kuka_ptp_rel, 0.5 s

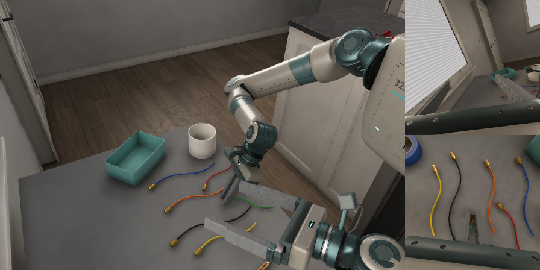R joints 35 48 -62 137 -148 99 77, 465 -231 29, 37 -4 -93, -10 -100 0, 13. L joints 74 49 -87 132 -2 -29 -115, 590 2 335, 57 -81 -11, -81 -54 -24, 128. Torso joints 744. Camera 786 324 810, -30 -71 -63, -92 39 0

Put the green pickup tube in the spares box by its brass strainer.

R: PTP_REL {A1 10.81, A2 8.29, A3 8.24, A4 1.49, A5 19.69, A6 -3.16, A7 -12.89}
R: GRIP(0.0)
L: PTP_REL {A1 -0.13, A2 -0.01, A3 0.02, A4 -0.01, A5 -0.11, A6 0.01, A7 0.00}
